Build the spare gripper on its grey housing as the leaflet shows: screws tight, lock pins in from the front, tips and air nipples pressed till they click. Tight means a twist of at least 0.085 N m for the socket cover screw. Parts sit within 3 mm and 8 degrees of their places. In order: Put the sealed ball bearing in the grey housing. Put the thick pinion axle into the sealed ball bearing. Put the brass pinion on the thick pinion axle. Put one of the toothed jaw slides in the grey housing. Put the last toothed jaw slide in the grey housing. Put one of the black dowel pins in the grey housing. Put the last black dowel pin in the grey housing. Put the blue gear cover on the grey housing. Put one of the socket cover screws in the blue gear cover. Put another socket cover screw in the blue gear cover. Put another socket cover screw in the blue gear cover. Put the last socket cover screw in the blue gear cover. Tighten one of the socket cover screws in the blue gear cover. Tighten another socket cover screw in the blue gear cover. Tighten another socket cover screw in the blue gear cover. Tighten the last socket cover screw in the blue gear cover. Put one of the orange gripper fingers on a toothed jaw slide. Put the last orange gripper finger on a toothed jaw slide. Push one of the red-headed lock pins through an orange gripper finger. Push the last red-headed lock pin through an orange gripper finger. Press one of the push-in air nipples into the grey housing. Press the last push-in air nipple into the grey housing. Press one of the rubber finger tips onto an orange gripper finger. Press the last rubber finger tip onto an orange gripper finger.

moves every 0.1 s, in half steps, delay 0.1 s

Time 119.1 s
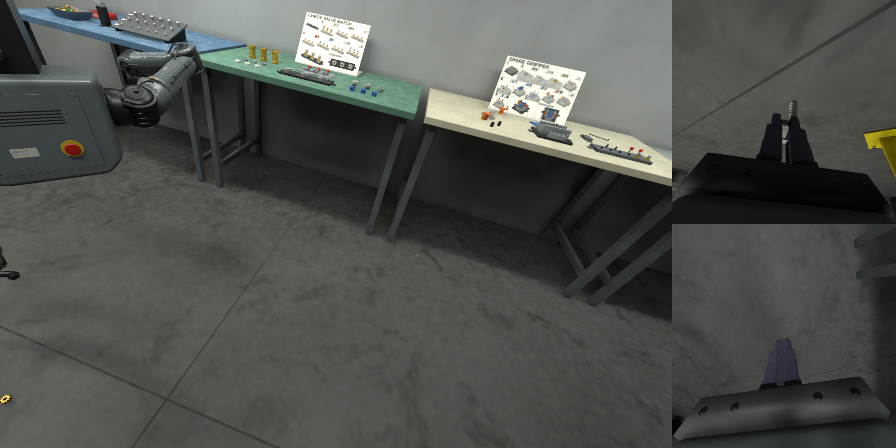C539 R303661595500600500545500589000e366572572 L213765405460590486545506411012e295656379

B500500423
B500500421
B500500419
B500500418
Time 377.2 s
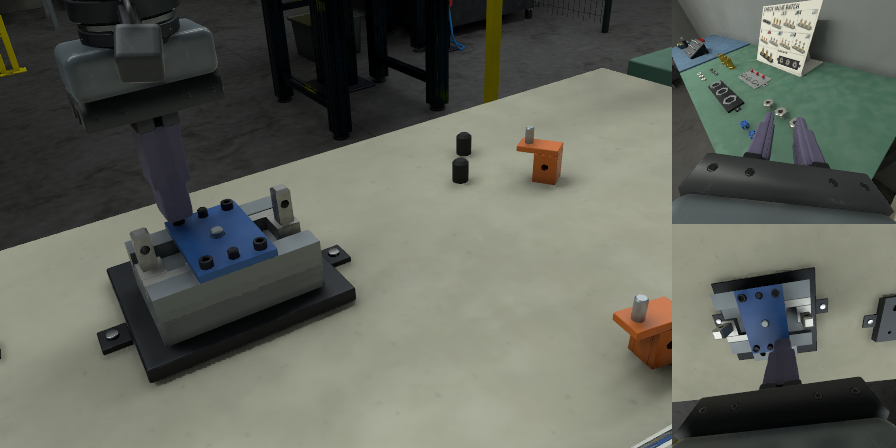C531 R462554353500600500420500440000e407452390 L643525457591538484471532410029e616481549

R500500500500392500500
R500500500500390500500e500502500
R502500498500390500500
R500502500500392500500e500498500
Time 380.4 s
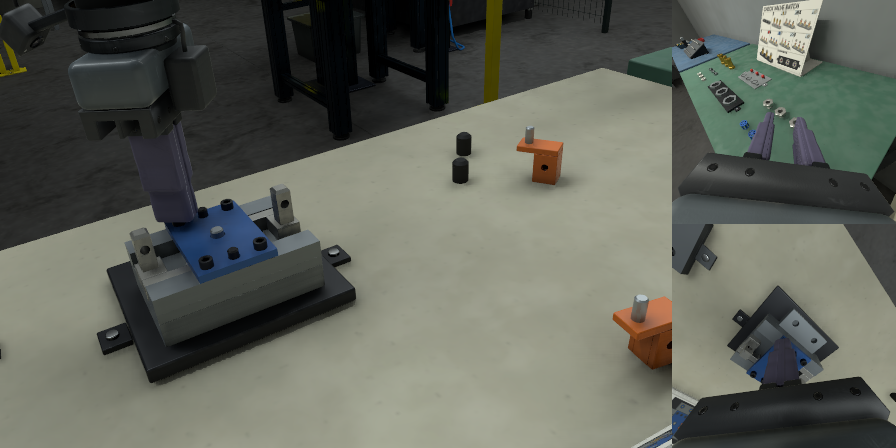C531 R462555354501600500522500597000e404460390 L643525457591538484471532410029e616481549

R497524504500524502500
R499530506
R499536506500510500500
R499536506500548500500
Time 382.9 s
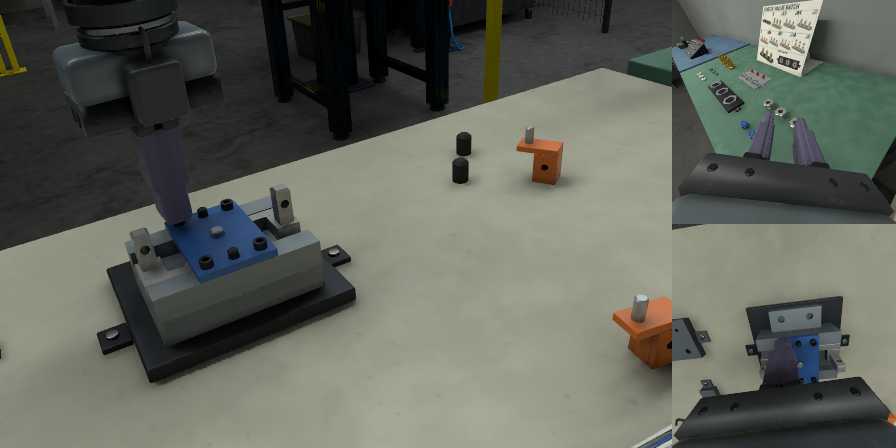C531 R462555353500600500579500562000e405458390 L643525457591538484471532410029e616481549

R500508502500436500500
R500516502500478500500
R500518502
R499524504
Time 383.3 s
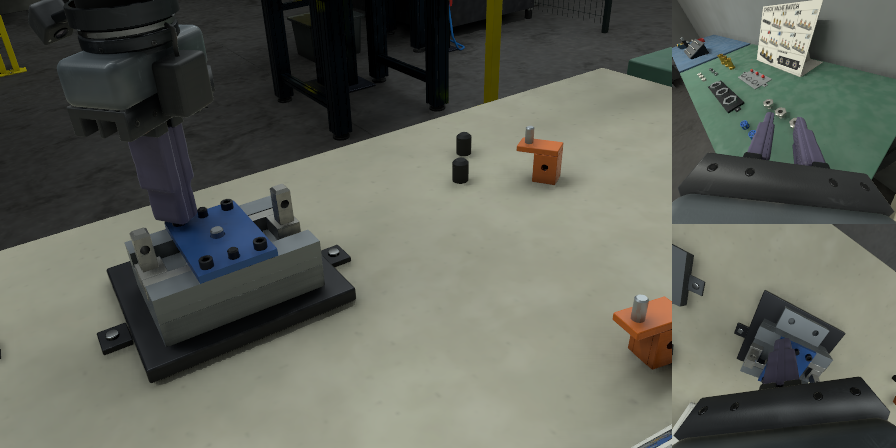C531 R462555354500600500540500592000e405456390 L643525457591538484471532410029e616481549

R499530506
R499536506500508500500
R499536506500546500500
R499536506500588500500e502528498
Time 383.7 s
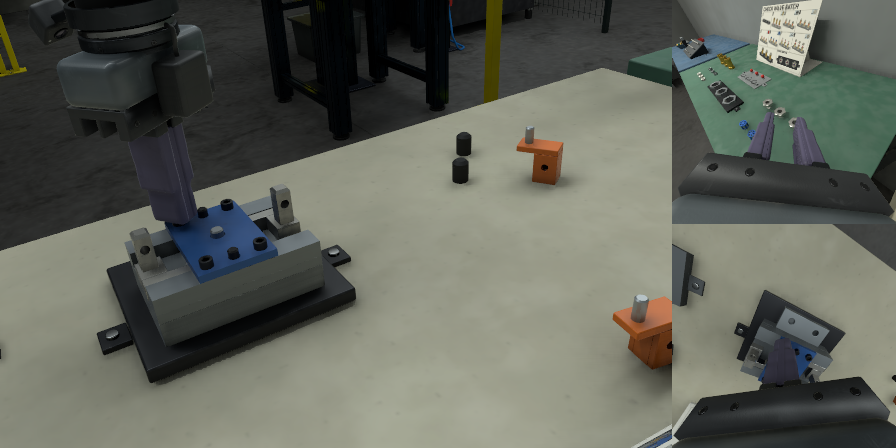C531 R462555353500600500541500591000e405456390 L642525457591538484471531410029e616481549

R501536508500608500500e502526498
R503502505500486500510
R503502505500440500505
hold
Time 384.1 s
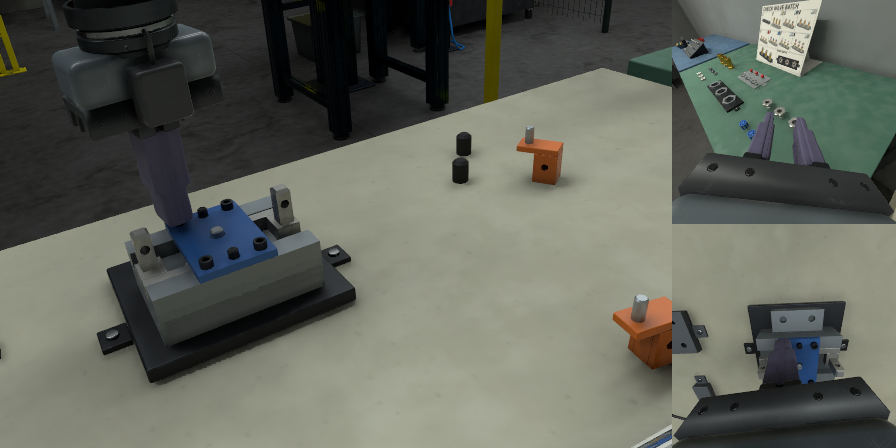C531 R462555354500600500571500570000e405457389 L642525457591538484471531410029e616481549

hold
hold
R500498500
R498496500
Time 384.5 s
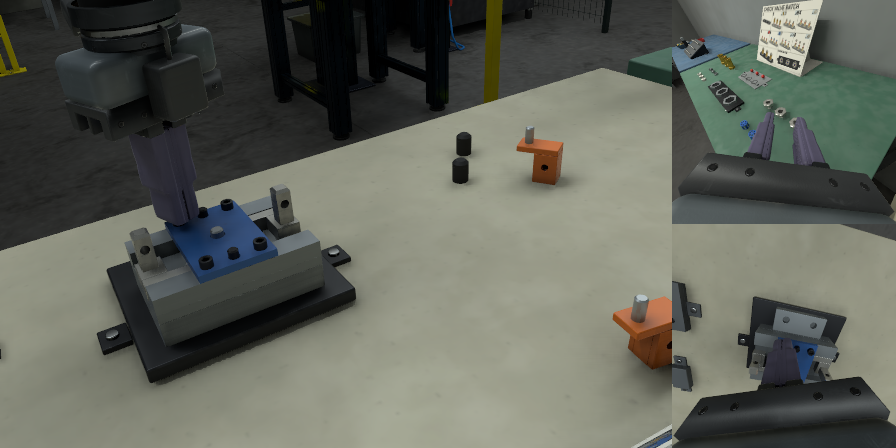C531 R462555354500600500562500578000e405457390 L643525457591538484471532410029e616481549

R498494498500500498500
hold
hold
hold
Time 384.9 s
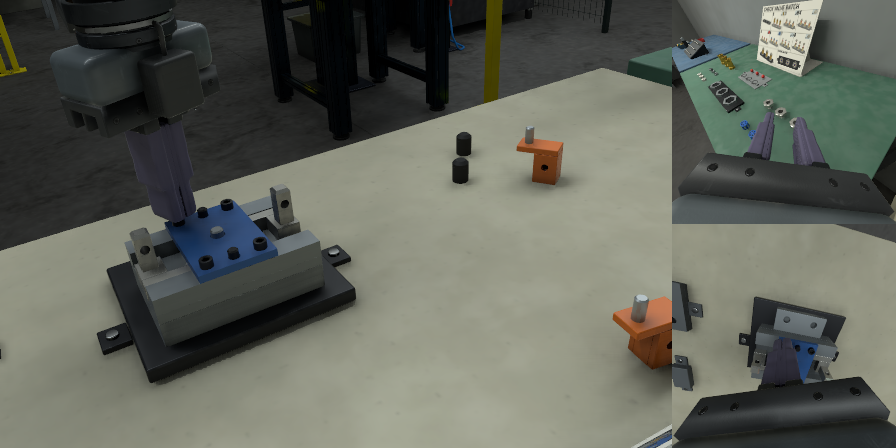C531 R462554354501600500562500578000e404457390 L643525457591538484471532410029e616480549

R502502500
R502502500500496500500
R500502500500472500500
R500502500500450500500
R500508500500462500500
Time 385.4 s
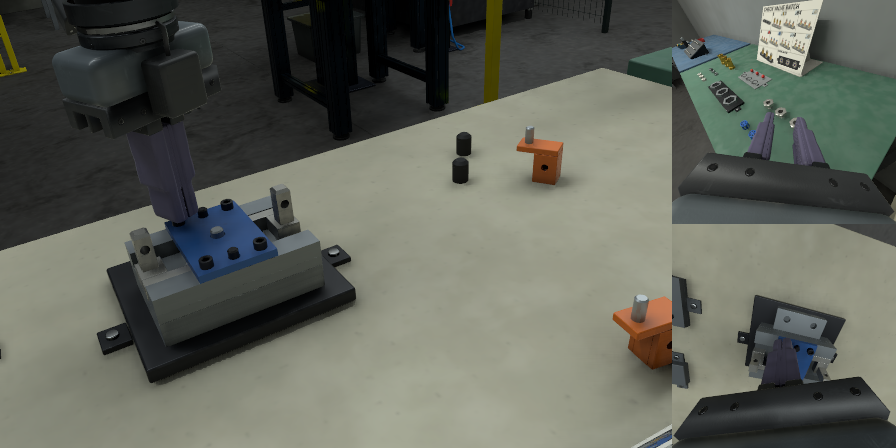C531 R462555354501600500555500583000e405457390 L643525457591538484471532410029e616480549

R500516502500486500500
R499518504
R499526504
R499532506
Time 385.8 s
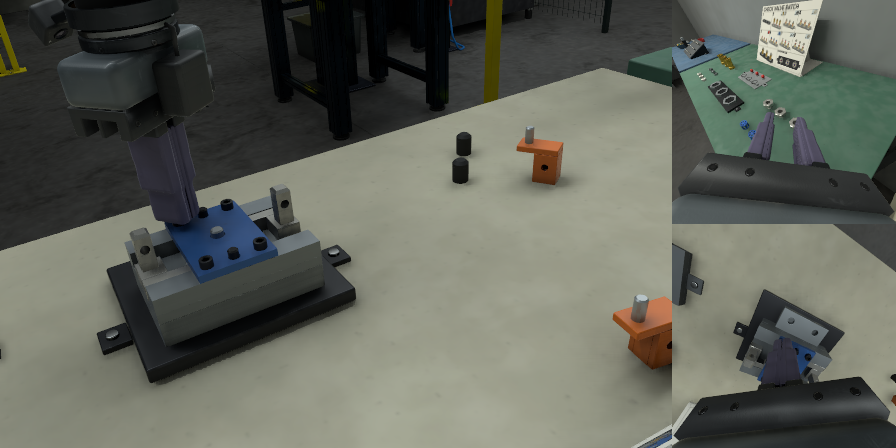C531 R462555354501600500540500592000e405456390 L643525457591538484471532410029e616480549

R499536506500508500500
R499538508500546500500
R499538508502588500500e504524499
R501538508502606500500e500530498
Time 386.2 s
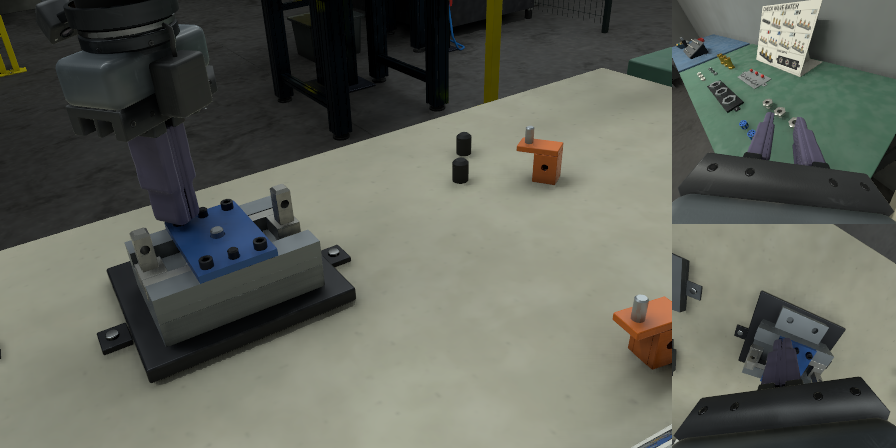C531 R462555353501600500552500585000e404457390 L642525457591538484471531410029e616480549

R500538510502610500500e498536500
R500538510502612500500e498530498
R502536512500604500500
R502526511500566500500
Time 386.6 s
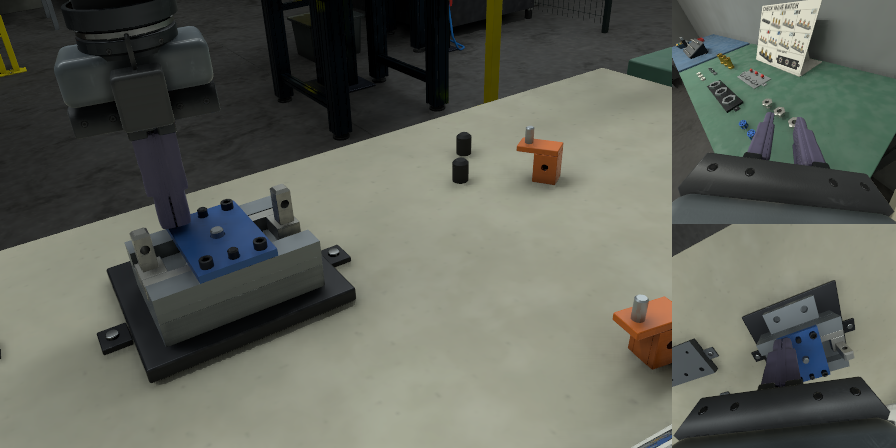C531 R462555353500600500598500521000e404460390 L642525456591538484471531410029e616481549

R501512508
R501500506
R503488507500500498500
R500472500500486498500
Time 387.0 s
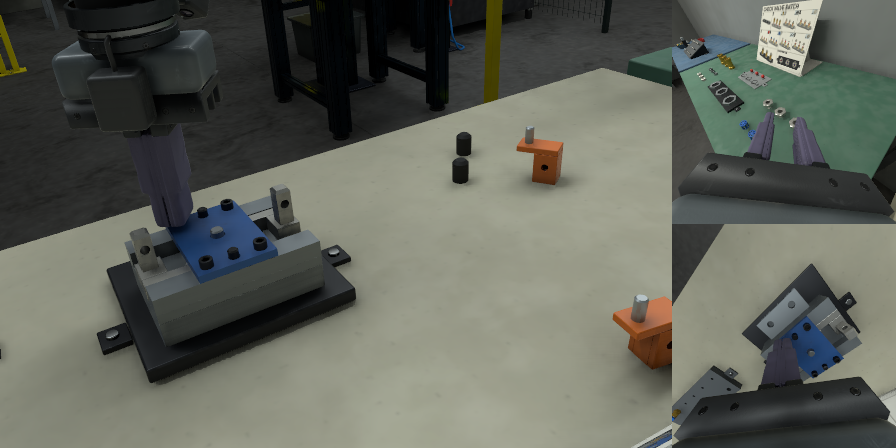C531 R462555354500600500600500493000e404462390 L643525457591538484471532410029e616481549

R499462496500472500500e500468502
R500464498500466500500e502460502
R502472502500466500500e502470502
R500484502500476500500
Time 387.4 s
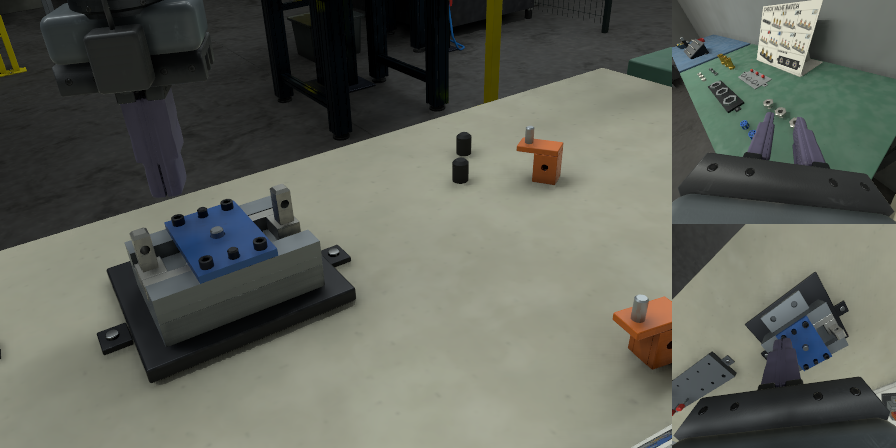C531 R462548353500600500599500511000e403456390 L643525457591538484471532410029e616481549

R500494500500490500500
R500498500500498500500
R500500500
hold
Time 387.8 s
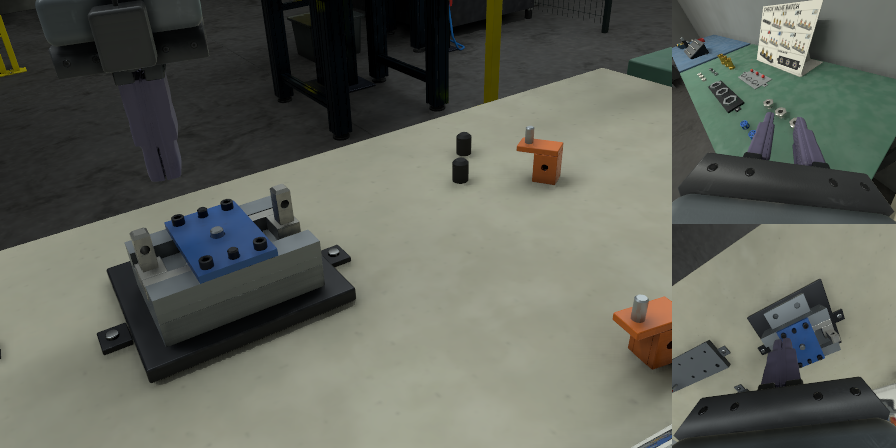C531 R462546354500600500598500522000e403454390 L643525457591538484471532410029e616481549

hold
R508496503500488500535
R517492507500474500500
R529490511500452500500
R538492516500432500500
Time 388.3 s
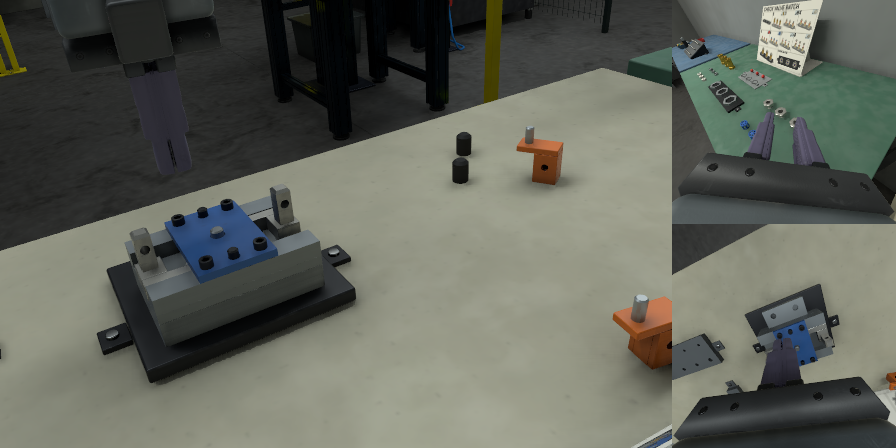C531 R465545355500600500594500535008e404454390 L643525457591538484471532410029e616481549

R551494522500414500500e539478494
R559494526500402500500
R565494527500396500500
R566498529500396500500
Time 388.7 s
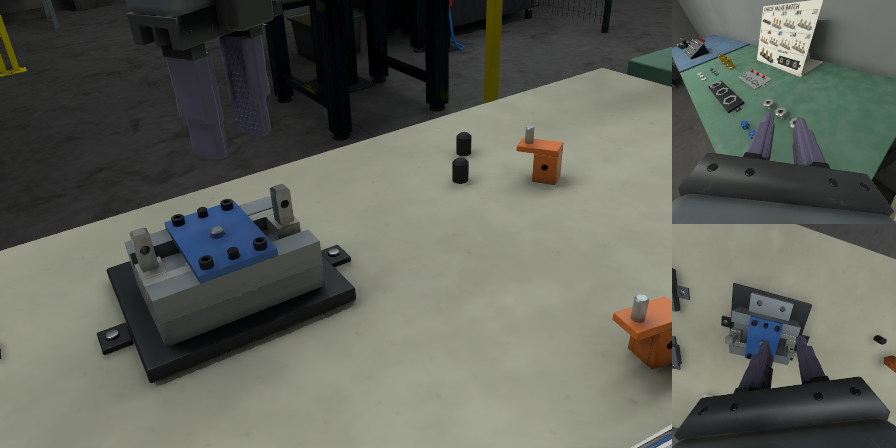C531 R476543360500600500551500586035e412450389 L643525457591538484471532410029e616481549

R568498529500396500500e561478498
R570500532500396500500e565476500
R570500532500394500500e566482503
R570502530500394500500e564482506
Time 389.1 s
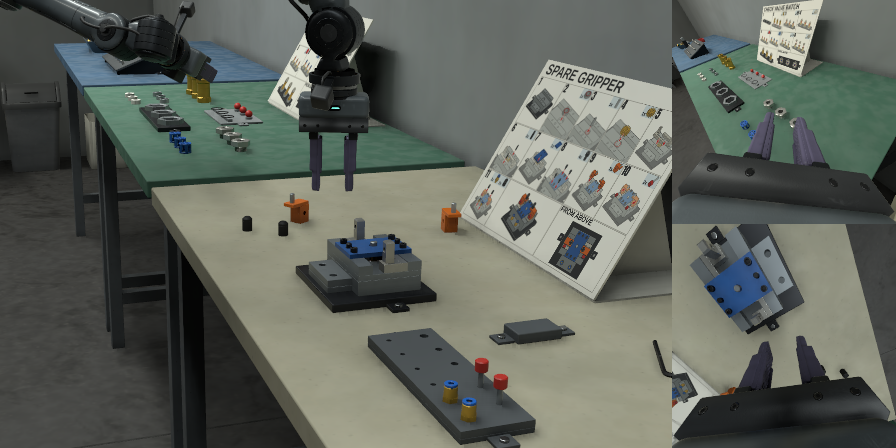C516 R493585584500600500400500491035e460488523 L430567749531538587584532456029e334523739

R483504574502396500500e503484570
R481506576502396500500e499482572
R481506578500396500500
R481508578500396500500
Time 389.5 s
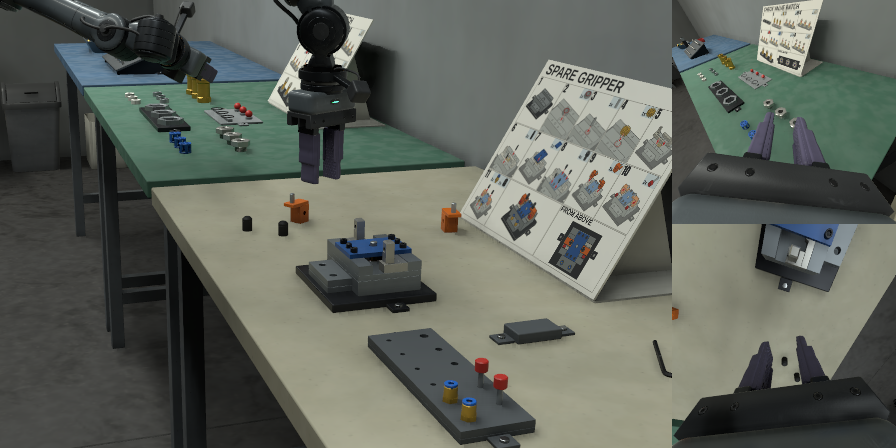C516 R489586601499600500437500422035e460484538 L430567749531538587584532456029e334523739

R481510578502394500500
R483512576502394500500e491506572
R483514576500396498500e487508574
R481518574500402498500e487516568
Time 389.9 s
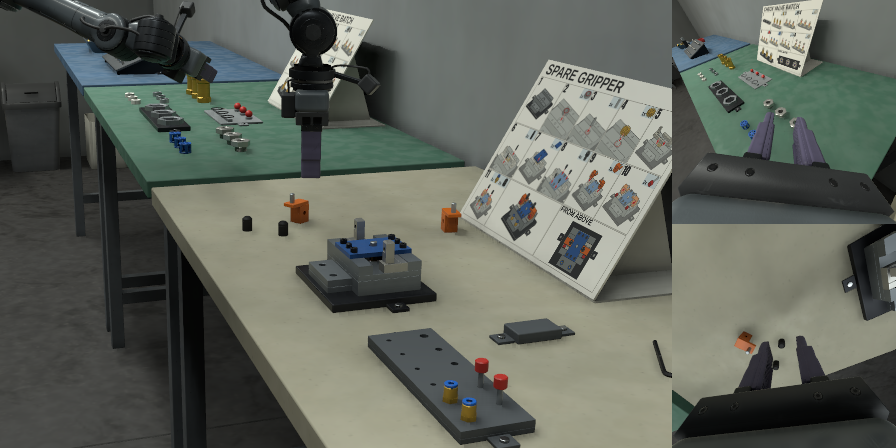C516 R485589618499600500513500401035e459483555 L430567749531538587584532456029e334523739

R483522568502412500500e487520562
R487524558502422500500e489528554
R489524548500442500500e489528544
R488524540500460500500
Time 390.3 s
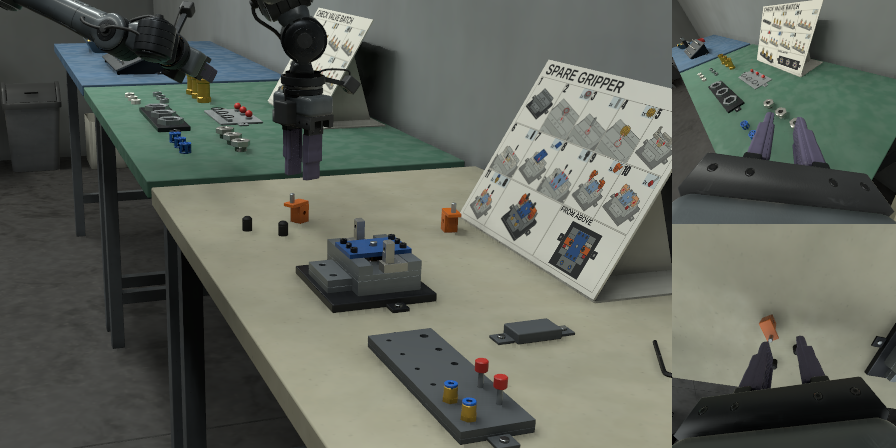C516 R481593632500600500569500428035e455487569 L430567749531538587584532456029e334523739

R492522528500480500500
R496518516
R500512506
hold
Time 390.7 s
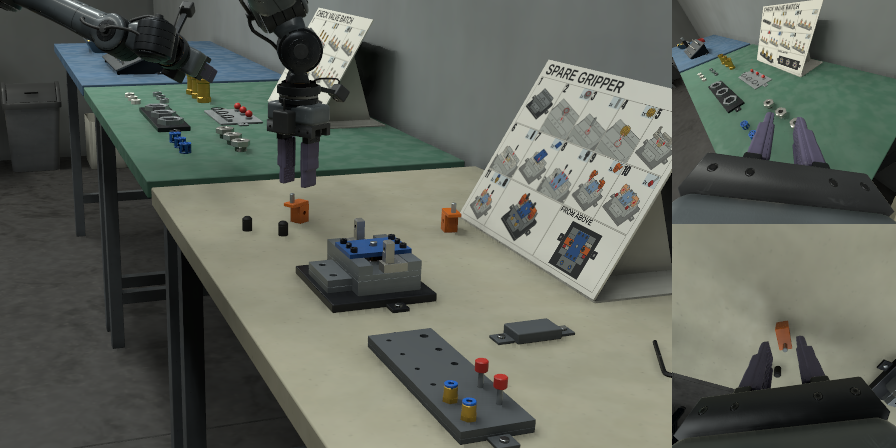C516 R480598637499600500578500437035e453492576 L430567749531538587584532456029e334523739

R500502502
R500500502
hold
hold
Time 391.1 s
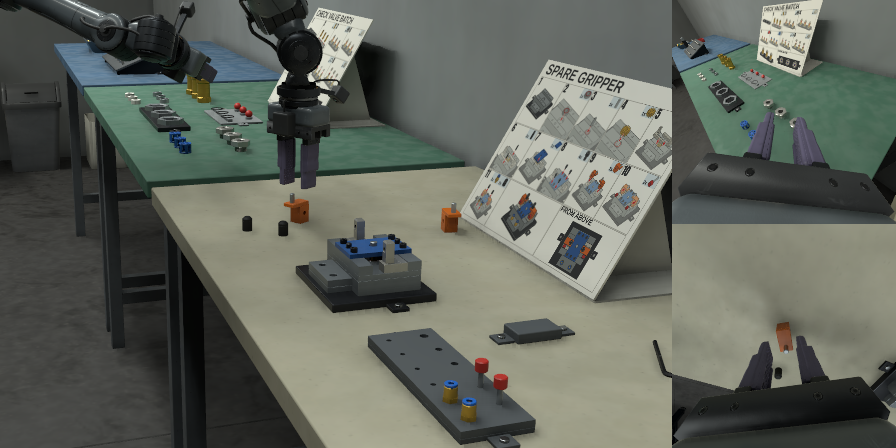C516 R480598638499600500578500437035e453492577 L430567749531538587584532456029e334523739

R502514500
R502528500e504524500
R500536500e508536496
R500534500502502500500
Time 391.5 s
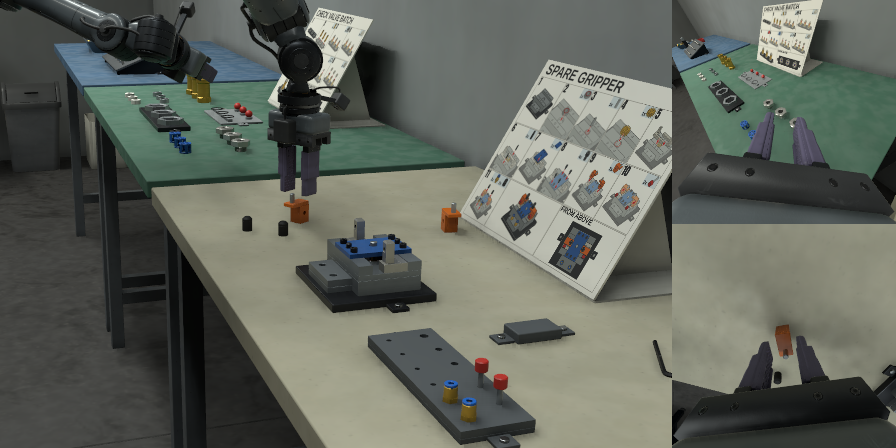C516 R480602638500600500578500437035e453495577 L430567749531538587584532456029e334523739

R500530500
R500522500
R500514502
hold
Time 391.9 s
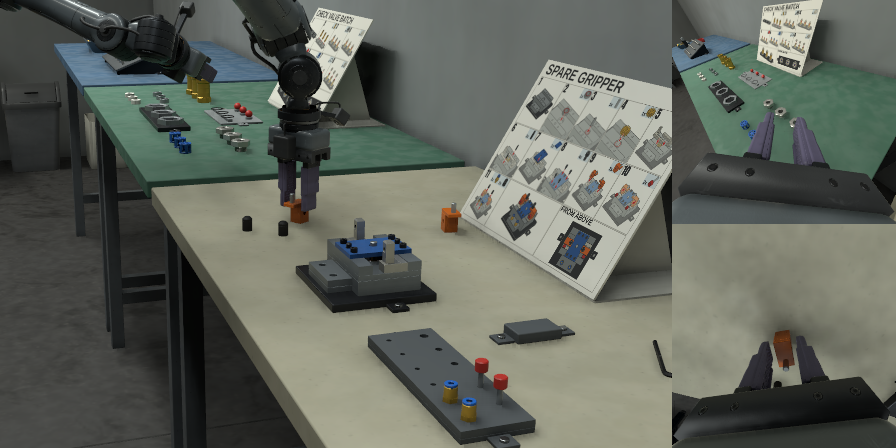C516 R480608638499600501577501436035e454501577 L430567749531538587584532456029e334523739

hold
hold
R500500500500500500465
hold
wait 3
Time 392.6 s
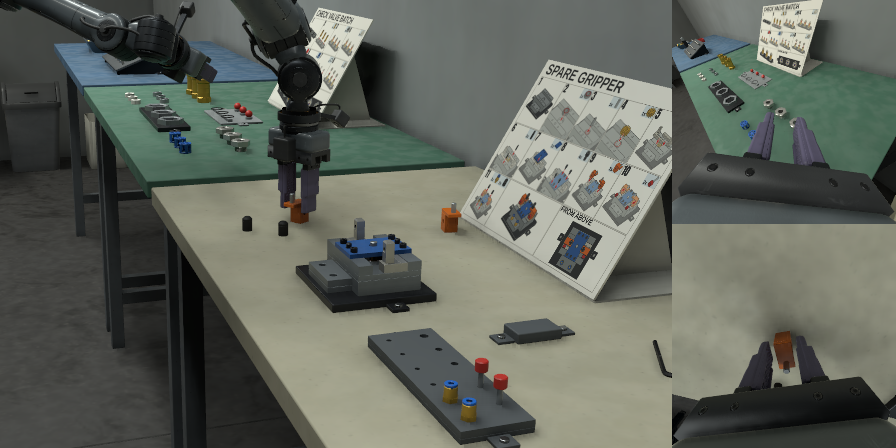C516 R480608638499600501577501436034e454501577 L430567749531538587584532456029e334523739

hold
hold
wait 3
R502486498
R504470492500502500500
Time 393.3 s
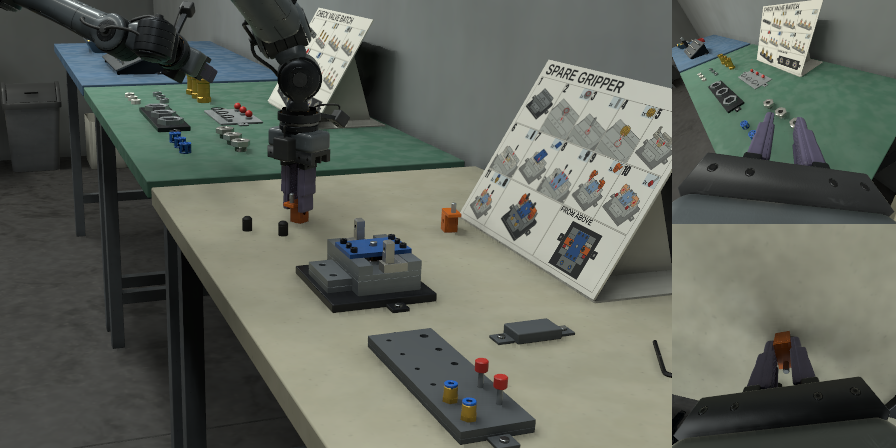C516 R480608638499600501577501436022e454501578 L430567749531538587584532456029e334523739

R508454480500514500500
R512448466498530500500
R519446448500546500500
R523448430500556500500
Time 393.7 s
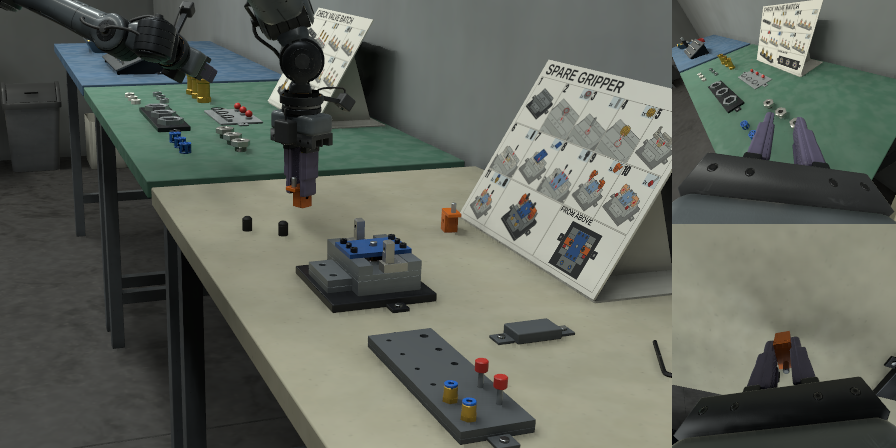C516 R482599634500600500569500428022e456495572 L430567749531538587584532456029e334523739

R529456416500562502500
R531464412500566502500
R531472410498568502500
R531476408498566500500
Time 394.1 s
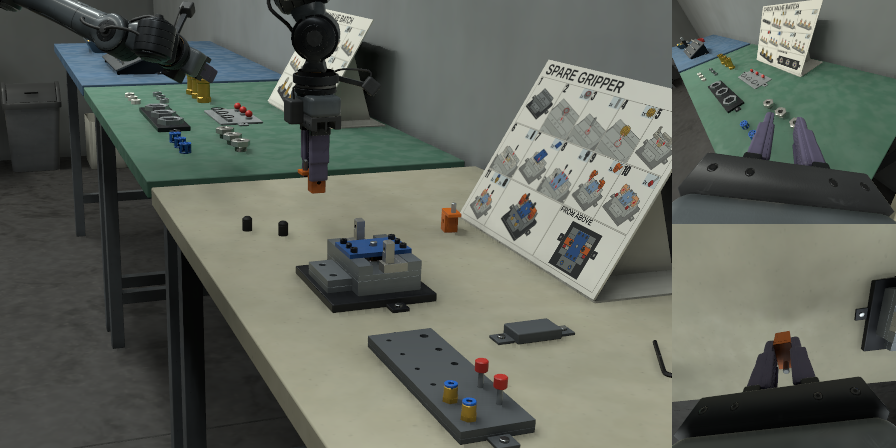C516 R488589616500600501530501405022e461491553 L430567749531538587584532456029e334523739

R533480406500566500500e503492416
R533484406500566500500
R533488406500564500500
R531492406500564500500
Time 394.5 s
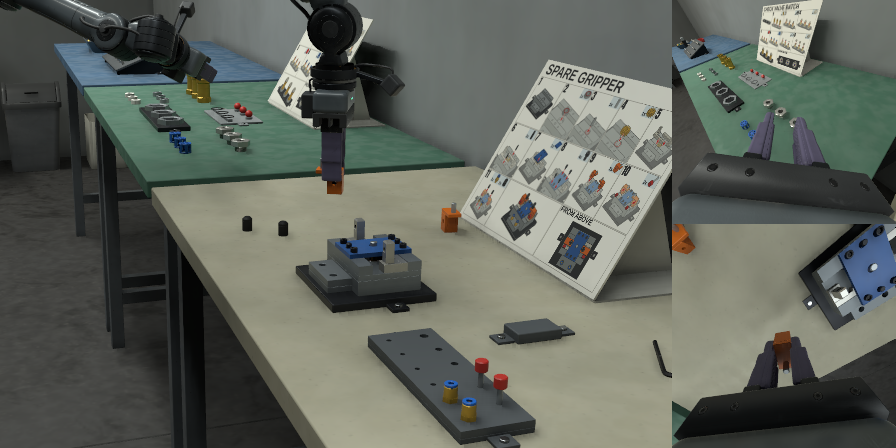C516 R495585596500600501479501402022e462490534 L430567749531538587584532456029e334523739

R533494404500564500500
R533498406500564500500
R533500408500564500500
R531502410500560502500e485504450
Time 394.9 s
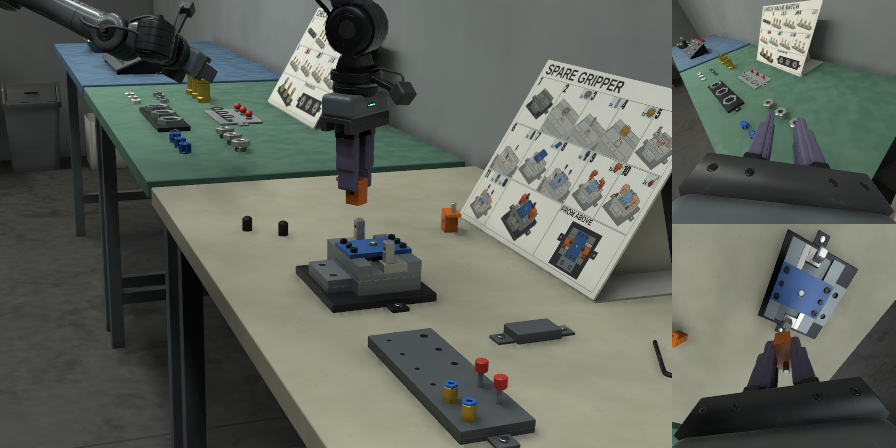C516 R502583575501600501435501424022e460492518 L430567749531538587584532456029e334523739

R529504420500552500500
R525506430498544500500
R519508442498536500500
R515508456500526500500
